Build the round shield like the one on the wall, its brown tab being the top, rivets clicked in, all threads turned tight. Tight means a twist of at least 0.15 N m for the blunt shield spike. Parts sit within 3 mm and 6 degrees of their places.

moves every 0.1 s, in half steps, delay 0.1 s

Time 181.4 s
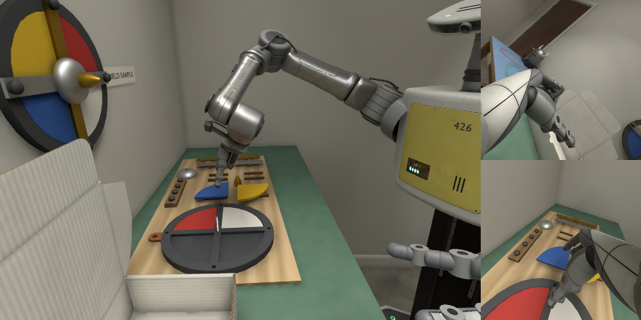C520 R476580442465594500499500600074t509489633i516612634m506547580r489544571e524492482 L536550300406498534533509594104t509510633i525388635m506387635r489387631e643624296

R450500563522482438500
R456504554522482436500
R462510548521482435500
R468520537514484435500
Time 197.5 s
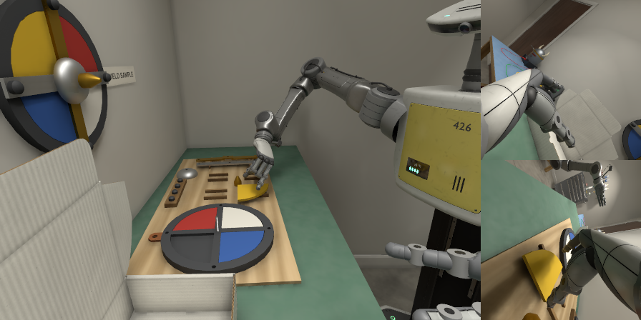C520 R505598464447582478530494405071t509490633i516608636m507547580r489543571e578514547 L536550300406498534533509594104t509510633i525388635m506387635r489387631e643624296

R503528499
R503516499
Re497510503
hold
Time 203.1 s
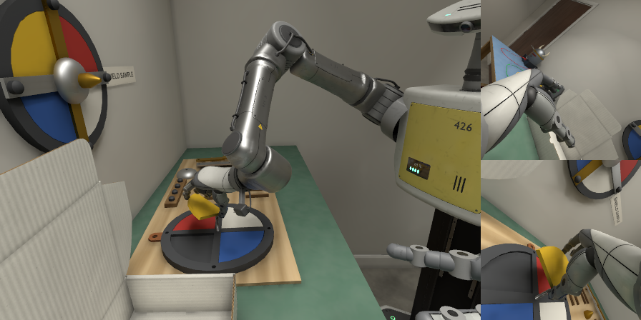C520 R470584400474586545412460527057t510500634i517601636m507547572r489545564e524493434 L536550300406498534533509594104t509510633i525388635m506387635r489387631e643624296

R487500476512466477500t498503500m500500502r500499502
R496500494503486491500t498502500i500498500m500500503r500499503
R501500503t498503500i500497500m500500503
Rt498504500i500496500
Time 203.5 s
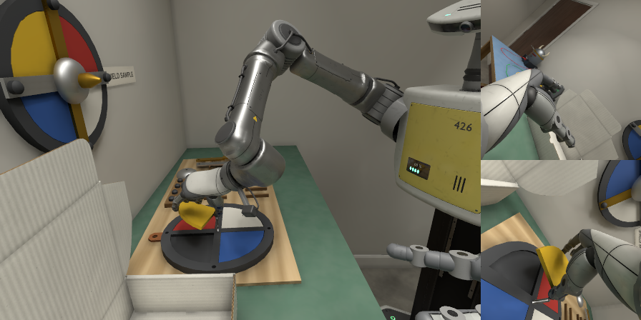C520 R467584395477584549403474500057t510501634i517602636m507547573r489545565e524492435 L536550300406498534533509594104t509510633i525388635m506387635r489387631e643624296

Rt498504500i500497500
Rt498503500
R501500504t499503500i500498500r500500501
R500500506t499502500m500500501
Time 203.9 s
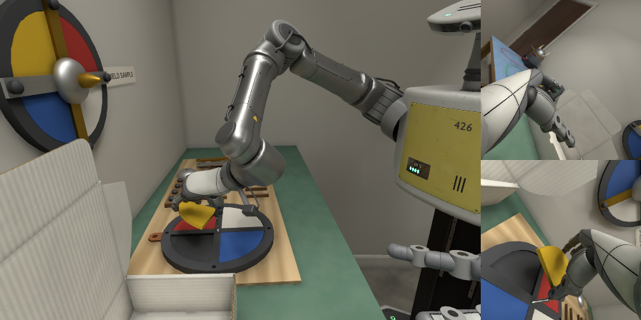C520 R467584395477585548403474500057t510500634i517602635m507547575r489544566e524492435 L536550300406498534533509594104t509510633i525388635m506387635r489387631e643624296

Rt499502500r500500501
Rt499502500i500498500m500500501r500499501
Rt499502500m500500501
Rt499502500r500500501
R498500495505488491500t500502501i500499501m500500501r500500501
R490504480516466478500t500502501
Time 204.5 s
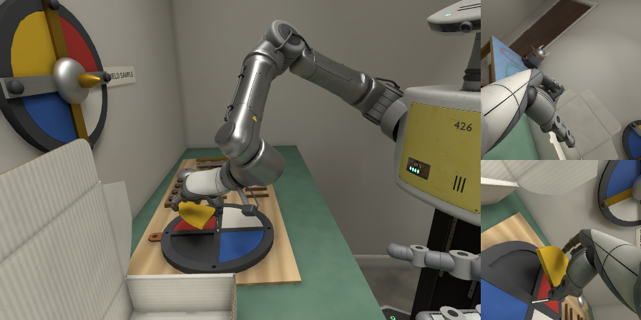C520 R467584395477585548403474500058t510500633i517602635m507547577r489544568e523492436 L536550300406498534533509594104t509510633i525388635m506387635r489387631e643624296

R485516471520458473500t500502500
R485536471517464476500t499503500i500496500
R490552480510478484500t499507500i500492501m500500499r500500499
R497558490t499507501i500493501m500500497r500500497
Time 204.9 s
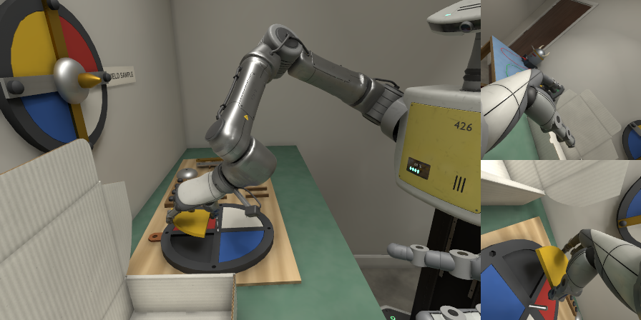C520 R464588390479582553404491475058t510500634i517602636m507547577r489544569e522495436 L536550300406498534533509594104t509510633i525388635m506387635r489387631e643624296

R501544498501496498500t499506501i500495501
R504522501t499504500i500497500r500501498
Rt499504500
Rt499507500i500493501m500500499
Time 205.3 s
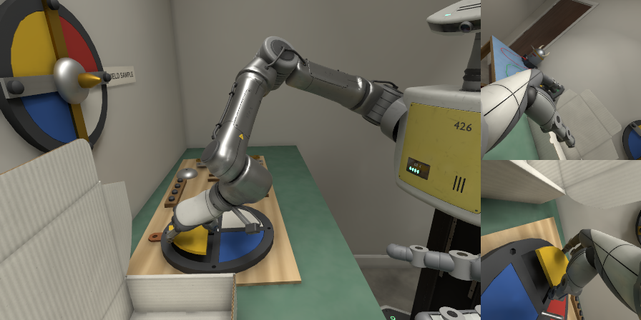C520 R464597389479582554405495470057t510500634i517602636m507547575r489544566e520501434 L536550300406498534533509594104t509510633i525388635m506387635r489387631e643624296

Rt499506501i500495501r500500499
R501504504497500501500t499504500i500497500
R504516506t499503500m500500501r500500501
R506524506t499502500i500498500
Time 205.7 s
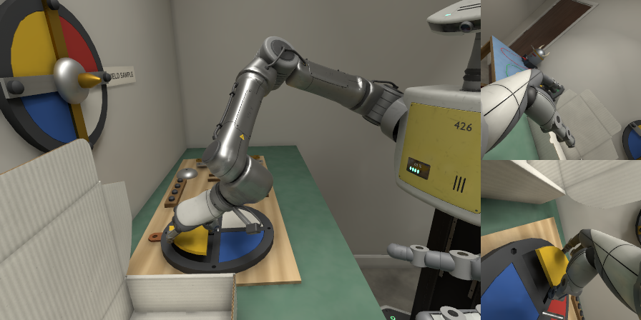C520 R464598389479582553405494470057t510501634i517602636m507547574r489544565e520501434 L536550300406498534533509594104t509510633i525388635m506387635r489387631e643624296

R505524504t499502500m500500502r500500502
R501516503t500501500i500499500m500500501r500499500
Rt500501500i500499500m500500499r500500499
Rt500500501i500501500
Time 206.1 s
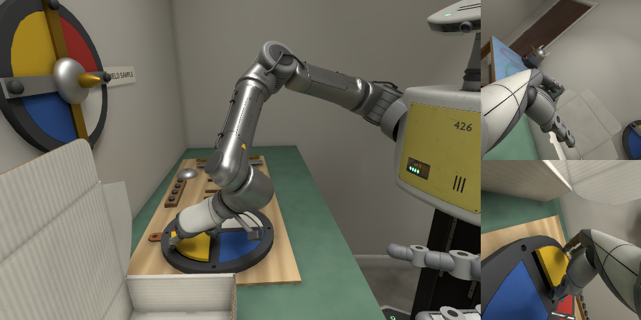C520 R464602389478582553405494470058t510500634i517602635m507547575r489544567e519504433 L536550300406498534533509594104t509510633i525388635m506387635r489387631e643624296

Rt500499500
Ri500501500
Rt500498500i500501500
Rt499495500i500505500
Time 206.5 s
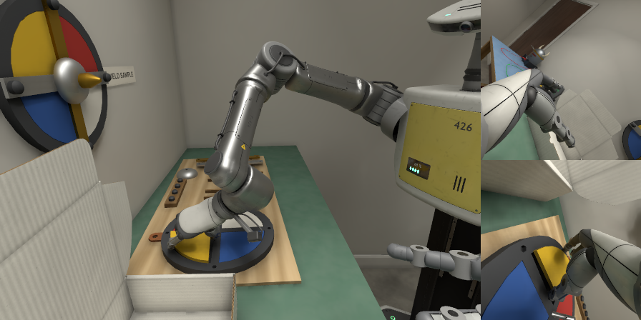C520 R464602389479582553405494470060t510499634i517604635m507547574r489544566e519504433 L536550300406498534533509594104t509510633i525388635m506387635r489387631e643624296

Rt499491499i500507499m500500503r500499503
Rt499491498i500507499m500500504r500499504
Rt500496499m500500505r500499504
Rt500499500r500500503
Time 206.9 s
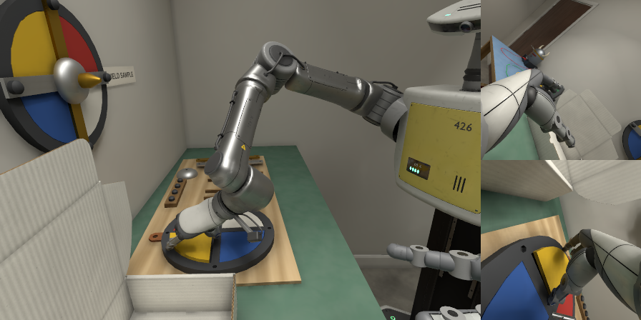C520 R464603389479582553405494470072t509491633i517611634m507547577r489544568e519504433 L536550300406498534533509594104t509510633i525388635m506387635r489387631e643624296

hold
hold
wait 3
R504498506i500499500
R509498510
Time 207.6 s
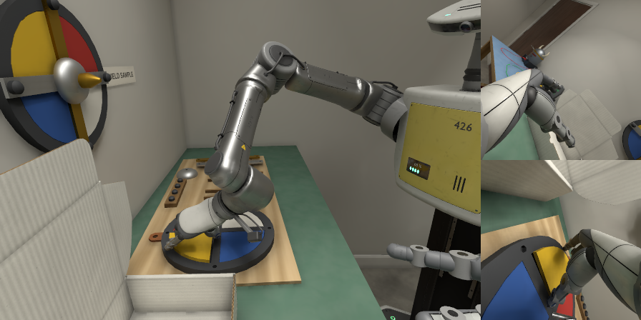C520 R464602389478582553405494470074t509490633i517613634m507547580r489544571e519504433 L536550300406498534533509594104t509510633i525388635m506387635r489387631e643624296

R512498513
R514498515
R511498512
R506496508
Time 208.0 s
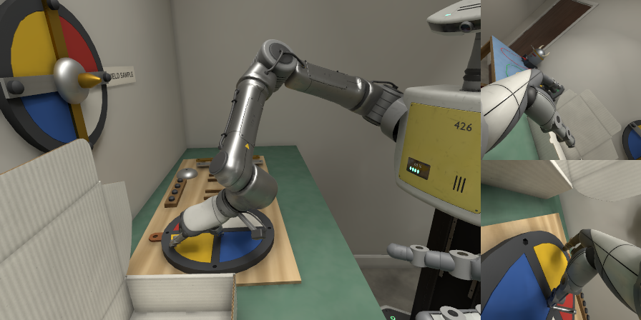C520 R467602391478582553405494470073t509490633i517612634m507547580r489544571e519503435 L536550300406498534533509594104t509510633i525388635m506387635r489387631e643624296

R503486503
R501470503
R501454503
R503444503
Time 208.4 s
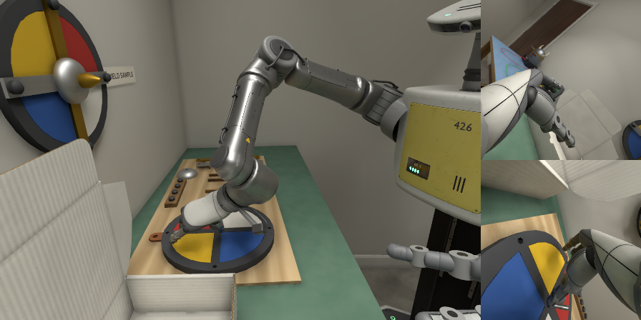C520 R467599392478582553405494470073t509490633i517612634m507547580r489544571e520501436 L536550300406498534533509594104t509510633i525388635m506387635r489387631e643624296

R501452503
R501474503
hold
hold
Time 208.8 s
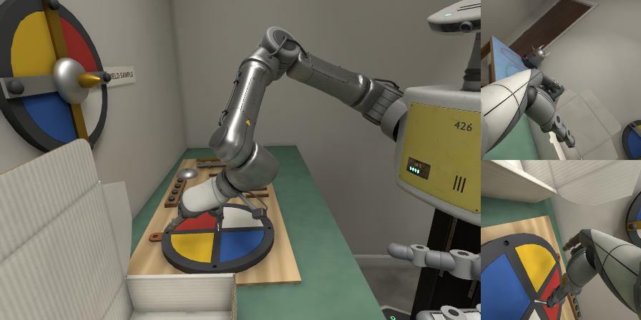C520 R467591392478582553405494470073t509490633i517612634m507547580r489544571e521495438 L536550300406498534533509594104t509510633i525388635m506387635r489387631e644624296

hold
hold
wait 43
R505480515485504507500t501506501i500492501
R508460530467508516500t501509501i499489501
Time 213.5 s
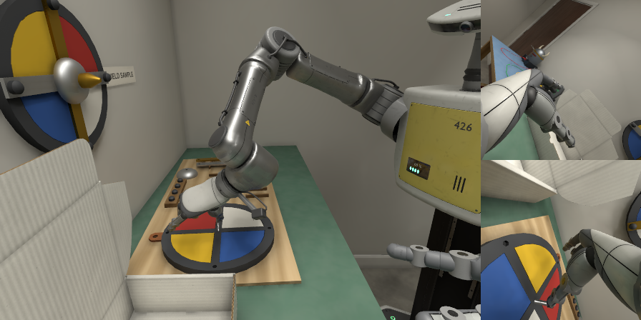C520 R467591392478582553405494470073t509490633i517612634m507547580r489544571e521495438 L536550300406498534533509594104t509510633i525388635m506387635r489387631e643624296

R511446553452512521500t502511501i500487501
R513448570448514522500t502511500i500489500
R515462586444520521500t502511500i500489500
R516478594440526519500t502510500i500490500
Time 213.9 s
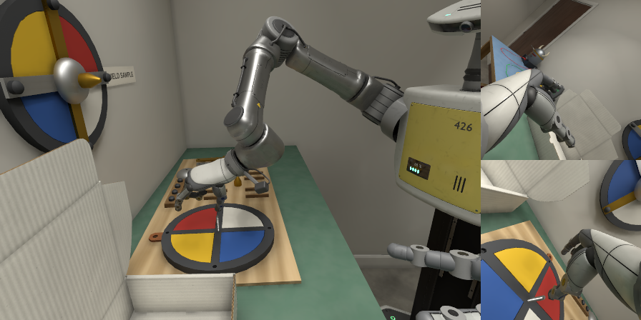C520 R468582400470591529405474482053t511502634i516597635m507547580r489544571e523487455 L536550300406498534533509594104t509510633i525388635m506387635r489387631e644624296

R519492604441528517500t502510500i500490500e513510625
R520498611444528514500t502511500i500495500e519520627
R520500613457530513500i500495500e520524611
R520502611473532512500t500502500i500496500e520522588
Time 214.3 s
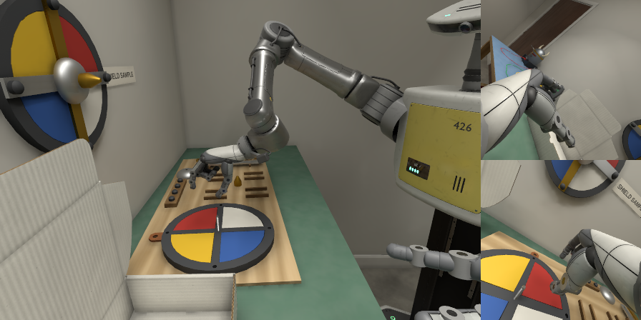C520 R471580419460592497409461513034t513515634i516585635m507547580r489544571e527487483 L536550300406498534533509594104t509510633i525388635m506387635r489387631e643624296

R520502607483534511500t500501500i500497500e518518564
R521500605490536509500t500501500
R521500605493538508500t500499500i500499500
R520502607494538506500t500504500i500494500m500500499r500500499
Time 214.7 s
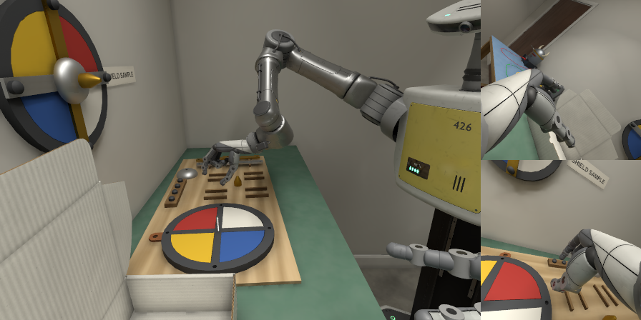C520 R475580441452587492418458540029t513519634i516582635m507547580r489544571e532491500 L536550300406498534533509594104t509510633i525388635m506387635r489387631e643624296

R518500606494538506500t500501500i500500501m500500501r500500501
R518500606496536505500t500503500i500498500r499500500
R519500604496536505500t500499500i500503500r500500501e530510547
R521500605496538505500e533510545
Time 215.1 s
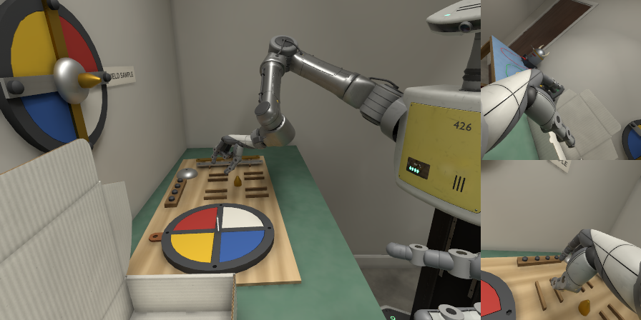C520 R479580463447585500434458562026t514520634i516580636m507547580r489544571e538494512 L536550300406498534533509594104t509510633i525388635m506387635r489387631e644624296

R519498604494538504500e537512547
R518498606495538502500
R516498605495536502500t500501500
R519500604493536502500
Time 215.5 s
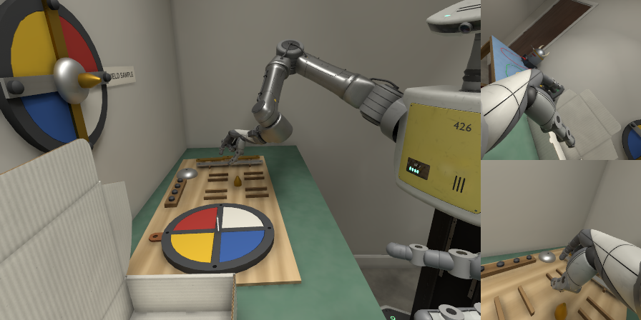C520 R482580485446583510453460579028t513520634i516581636m507547580r489544572e547497523 L536550300406498534533509594104t509510633i525388635m506387635r489387631e643624296

R518498606490536503500e559534561
R518498606486534504500e569536562
R519498608479532505500e584534563
R520498607474530508500
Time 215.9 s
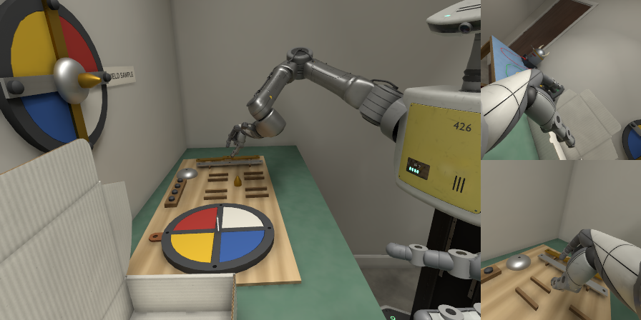C520 R486580508448583517475466591027t514520634i516581636m507547580r489544572e560503536 L536550300406498534533509594104t509510633i525388635m506387635r489387631e643624296

R521504603470530508500
R519512596467528510500
R515526577467522510500
R512534555469514510500
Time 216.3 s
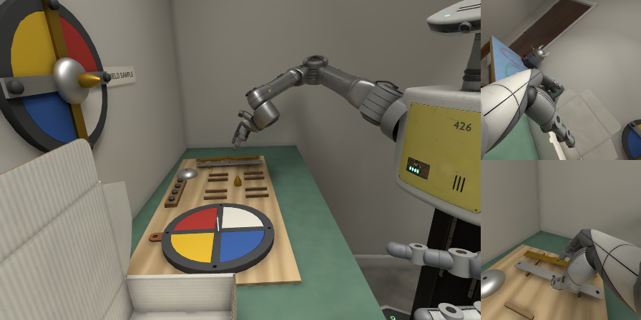C520 R489582529446584510497486599027t514521634i516581636m507547580r489544572e579511547 L536550300406498534533509594104t509510633i525388635m506387635r489387631e643624296

R507524528480506508500
R506508508
R503498499500500500500
hold
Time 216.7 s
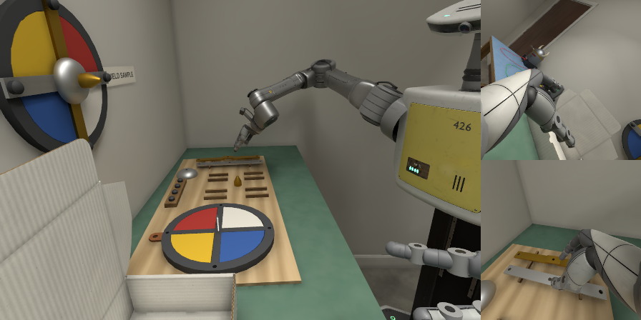C520 R490587536442582501503501600027t514521634i516581636m507547580r489544572e587514550 L536550300406498534533509594104t509510633i525388635m506387635r489387631e643624296

R501500498
R490516499
R479532499
R472542496
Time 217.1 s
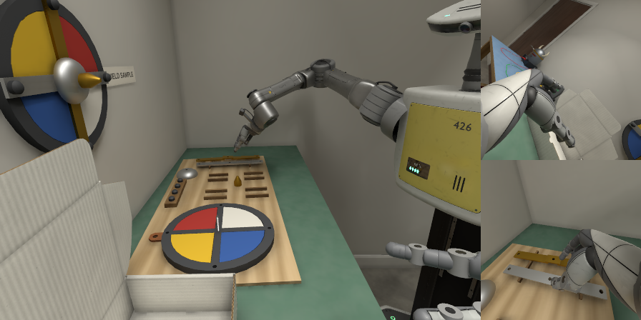C520 R490588536443582502504500600027t514521634i516581636m507547580r489544572e585514549 L536550300406498534533509594104t509510633i525388635m506387635r489387631e643624296

R472546496
R480546497
R490544499
R496536499
